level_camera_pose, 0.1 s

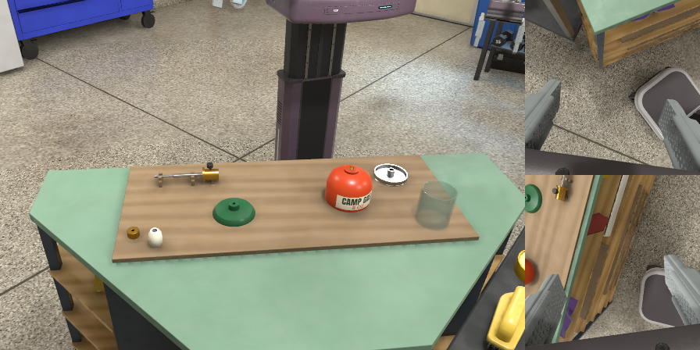R -88 340 1348, -9 91 -41, -57 29 77, 94. L 684 447 1354, -18 90 -39, -90 1 44, 94. Base. Camera 711, 1 56 83, 100 -3 0
R478585587491591459443529577094 L671612588482590461410501544094 B500500500

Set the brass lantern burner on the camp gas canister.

R477585587491591459444529577094 L670612588482590461410501544094 B520474480
